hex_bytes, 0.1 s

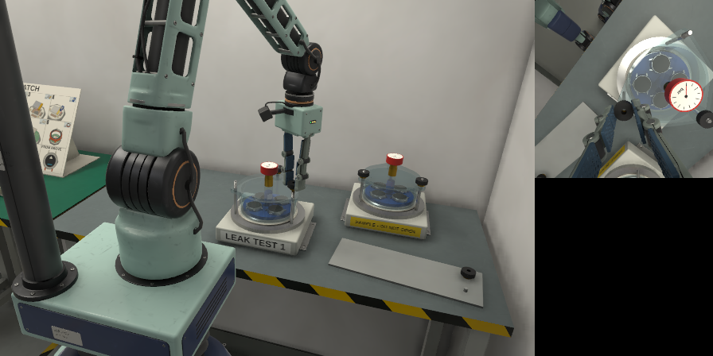R 74 410 898, 0 100 -1, -62 0 79, 28. Base. Camera 1437, 1 41 91, 100 -3 0

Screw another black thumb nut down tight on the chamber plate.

7FF801836800800800DF7800800800
